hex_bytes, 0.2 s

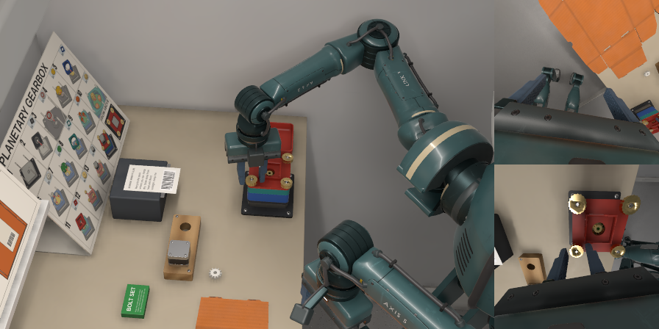R 34 1171 1092, 0 100 1, 98 0 17, 33. L 153 1022 627, 0 100 0, -54 0 84, 110. Base. Camera 1268, 2 72 69, 100 -2 0

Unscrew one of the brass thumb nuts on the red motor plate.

7FF8028027EE801D66B30800800800800800800000800800800
